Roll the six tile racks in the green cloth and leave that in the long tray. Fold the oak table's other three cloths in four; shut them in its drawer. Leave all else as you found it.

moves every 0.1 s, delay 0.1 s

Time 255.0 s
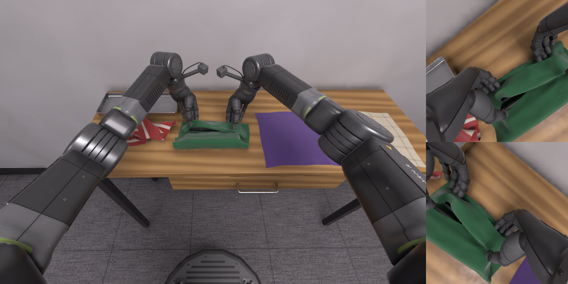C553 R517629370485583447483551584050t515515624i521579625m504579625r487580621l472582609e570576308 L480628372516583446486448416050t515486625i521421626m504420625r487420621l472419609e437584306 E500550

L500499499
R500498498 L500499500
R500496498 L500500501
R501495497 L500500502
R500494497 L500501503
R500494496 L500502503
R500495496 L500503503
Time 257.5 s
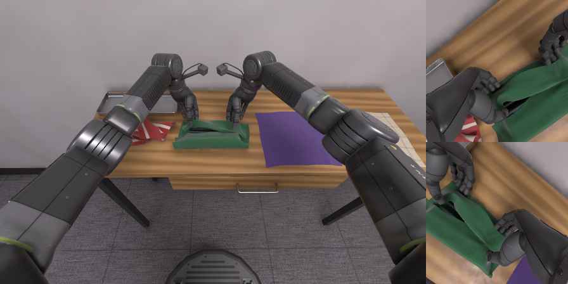C553 R517626368485583447483551584047t515516624i521577625m504578625r487578621l472580609e572575308 L480631375516583446486448416050t515486625i521421626m504420625r487420621l472419609e440582307 E500550

R499501501t500504500i500495500m500495500r500495500l500495500
R499500501t500504500i500495500m500495500r500495500l500495500
R499500500t500504500i500495500m500495500r500495500l500495500
R499500500t500504500i500495500m500495500r500495500l500495500
R499501500t500504500i500495500m500495500r500495500l500495500
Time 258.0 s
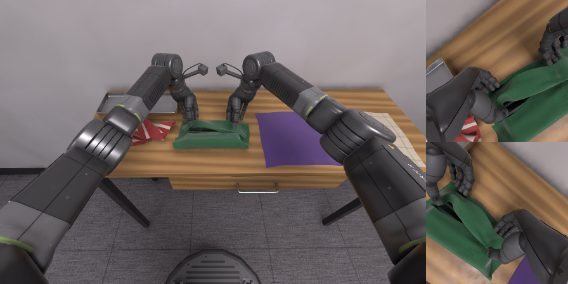C553 R516627369485583446483551584033t515522624i521570625m504570625r487571621l472573609e571575308 L480631375516583446486448416050t515486625i521421626m504420625r487420621l472419609e440582307 E500550

R500501501t500504500i500495500m500495500r500495500l500495500
R500501501t500504500i500495500m500495500r500495500l500495500
R499500501t500504500i500495500m500495500r500495500l500495500
R499500501t500505500i500494500m500495500r500495500l501495500
R499500501t499505500i500494500m500495500r500495500l501495500
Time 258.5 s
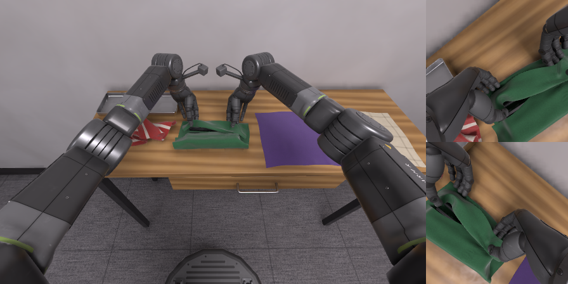C553 R516628370486583446483551584018t516528624i521561626m504561625r487562622l472564609e569575308 L480631375515583446486448416050t515486625i521421626m504420625r487420621l472419609e440582307 E500550

R500501501t499505500i500494500m500495500r500495500l500495500
Rt500505500i500494500m500495500r500495500l500495500
R500500500t500505500i500494500m500495500r500495500l500495500
R499500500t500505500i500494499m500495500r500495500l500495500
R499501501t500505500i500493498m500494500r500495500l500495500
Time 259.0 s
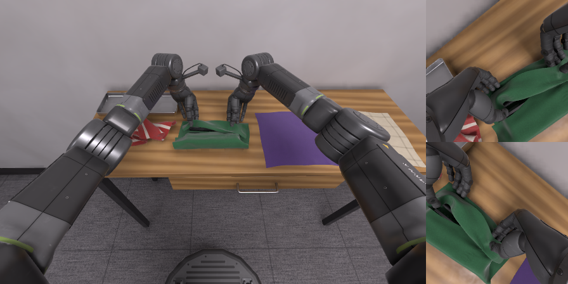C553 R516629371485583446483551584002t515536625i521553626m504554626r487554622l472556609e568575309 L480631375516583446486448416050t515486625i521421626m504420625r487420621l472419609e440582307 E500550

Rt500505500m500494500r500495500l500495500
Rt500506500r500495500l500495500
Rt500508499
Rt501509498i500497499m500497499
Rt502519493i499491497m501494497
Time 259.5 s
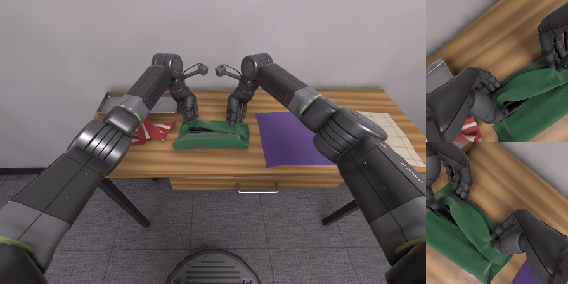C553 R516629372485583447483551584000t515539626i521551626m504548626r487547622l472549609e567575309 L480631375516583446486448416050t515486625i521421626m504420625r487420621l472419609e440582307 E500550

Rt503529487i498485494m501491495
Rt504531485i498483492m501491495
Ri499482492
Ri500482492
hold
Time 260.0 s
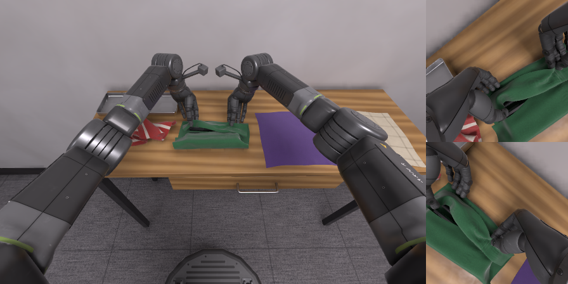C553 R516629372485583446483551584000t514542624i519551626m503547626r487547622l472548609e567575309 L480631375516583446486448416050t515486625i521421626m504420625r487420621l472419609e440582307 E500550

hold
Rt504528486
hold
hold
hold
R500496499500500502500
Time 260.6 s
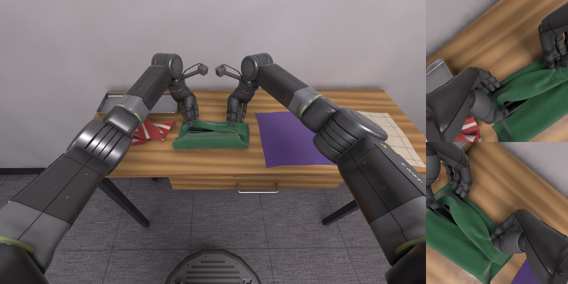C553 R516629372485583446483551584000t515544624i521551626m503547626r487547622l472548609e567575309 L480631375516583446486448416050t515486625i521421626m504420625r487420621l472419609e440582307 E500550

R501494499500500503500
R502490499500501505500
R503488499500501507500
R503487499500500508500
R504487499500500508500
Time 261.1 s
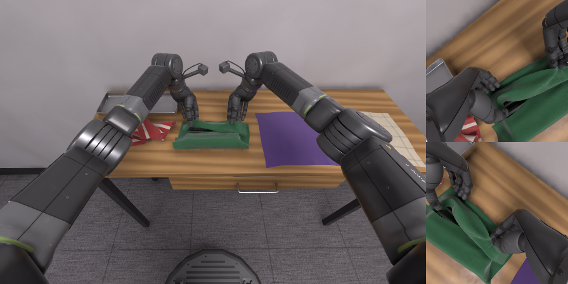C553 R516626372480582446481550584000t514544624i521551626m503547626r487547622l472548609e570576308 L480631375516583446486448416050t515486625i521421626m504420625r487420621l472419609e440582307 E500550

R503486499500500508500
R503487499500501508500
R502489500500501506500
R501492499500500505500
hold
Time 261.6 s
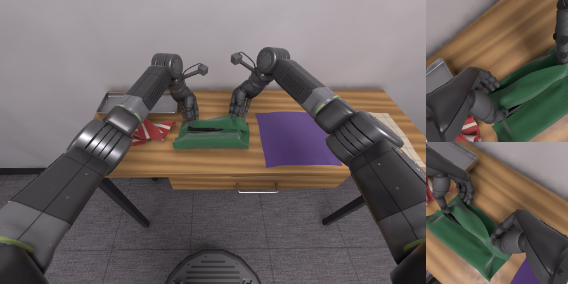C553 R517621372470579447475548584000t514544624i521551626m503547626r487547622l472548609e574576307 L480631375516583446486448416050t515486625i521421626m504420625r487420621l472419609e440582307 E500550

hold
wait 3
R500498499
R500496499 L502497499
R499494500501501500500 L503496500
R499492500502501500500 L505495500
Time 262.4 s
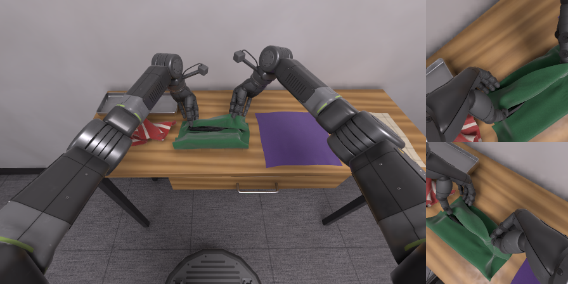C553 R517620372468578446474547584000t514544624i521551626m503547626r487547622l472548609e575576307 L480631375516583446486448416050t515486625i521421626m504420625r487420621l472419609e440582307 E500550

R500492500502501500500 L505496500
R500492500502501500500 L506496500
R500493500502501500500 L506497500
R499493500 L506498499
R499494500502501500500 L505499498
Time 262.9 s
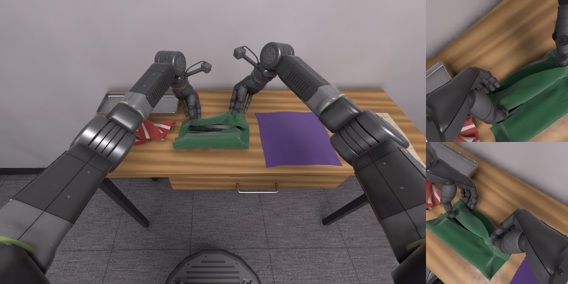C553 R517617373467580449475545586000t514544624i521551626m503547626r487547622l472548609e576576307 L483629376516583446486448416050t515486625i521421626m504420625r487420621l472419609e442580308 E500550

R499494500 L506499498
R500494499 L506499498
R500494499501500500500e501495501 L506499497
R500495500e501495501 L506499497
R499496500502501500500 L506499497
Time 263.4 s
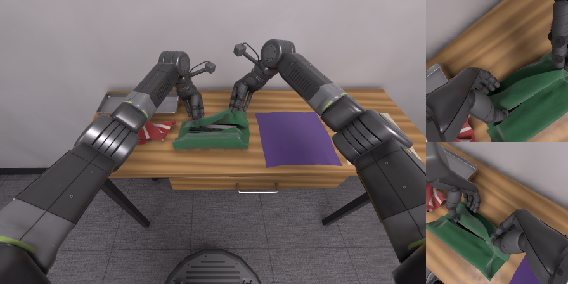C553 R517615373467580451476543587000t514544624i521551626m503547626r487547622l472548609e577575307 L486629375515583446486448416050t515486625i521421626m504420625r487420621l472419609e444580308 E500550

L505500496
L503500496
L502501494
L500502493
L500501492
